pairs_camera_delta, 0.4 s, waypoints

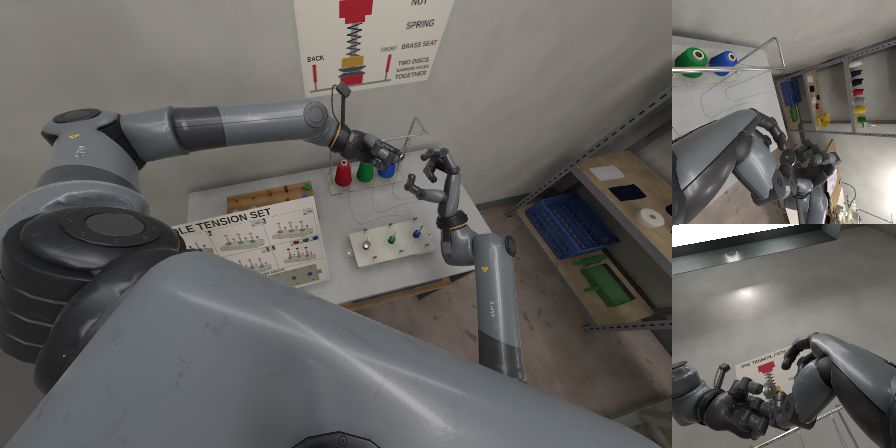R 178 -132 511, -78 -58 24, 46 -79 -40, 20, tips 17 21 108, 26 71 109, 6 44 75, -13 41 67. L 149 -144 521, 78 55 -29, -45 18 -88, 9, tips 17 -28 108, 25 -62 109, 6 -44 67, -13 -41 59. Base. Head 22 62. Camera 741, 0 -47 -88

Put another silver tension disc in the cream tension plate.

R: position x=-32 y=-23 z=+11 rotation rx=-0.6 ry=+0.7 rz=+0.8 grip=+1 thumb thumb_x=+0 thumb_y=-1 thumb_z=+0 index index_x=+0 index_y=+0 index_z=+0 middle middle_x=+0 middle_y=+0 middle_z=+0 ring ring_x=+0 ring_y=+0 ring_z=+0 | L: position x=+0 y=+0 z=+0 grip=-9 thumb thumb_x=+1 thumb_y=-3 thumb_z=-1 index index_x=+0 index_y=+4 index_z=-2 middle middle_x=+0 middle_y=+0 middle_z=+0 ring ring_x=+0 ring_y=+0 ring_z=+0 | base forward=+0 left=+0 turn_left=+0.0
